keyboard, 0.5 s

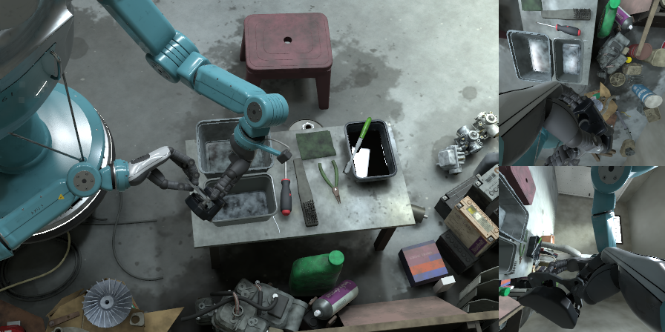R -100 1257 596, 81 50 -30, 52 -39 76, 0, tips 16 36 123, 21 50 124, 5 50 123. L -48 1289 583, -60 36 -72, -5 -91 -41, 71, tips 16 -5 125, 21 -91 125, 4 -91 125. Camera 1836, 1 89 45, 100 -2 0

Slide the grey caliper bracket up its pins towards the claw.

R> d1 r1 w1 thumb -2 -13 8 index 1 9 6 middle 0 3 2 L> x14 thumb -1 0 0
